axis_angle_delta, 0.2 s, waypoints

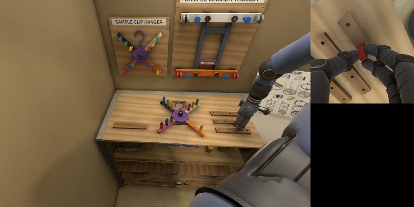R 333 -761 893, -1 1 -100, -30 95 1, 4, tips 0 -15 177, 15 13 179, -15 10 178. Base. Head -32 41. Camera 136 -67 1545, 63 -39 -67, -53 -85 -1

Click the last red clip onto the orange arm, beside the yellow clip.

position: 0.1 0.0 0.6; gripper: 0.0; thumb: 0.0 1.7 -0.9; index: 0.0 -1.4 -0.7; middle: 0.0 -1.2 -0.6
base: 0.0 0.0 0.0
